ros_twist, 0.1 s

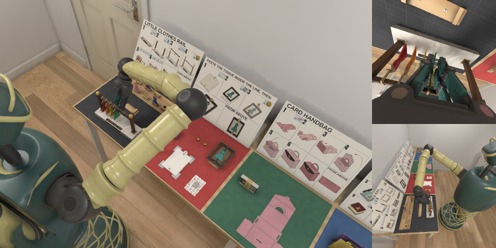R 570 23 109, -41 5 -91, -12 -99 0, 12. Base. Camera -83 -691 1310, 51 26 -82, 50 -86 4

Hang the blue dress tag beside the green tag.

twist: {linear: {x: 0.079, y: -0.019, z: 0.090}, angular: {x: 0.00, y: 0.02, z: -0.09}}
gripper: {position: 0.024}
cmd_vel: {linear: {x: 0.000, y: 0.000}, angular: {z: 0.00}}
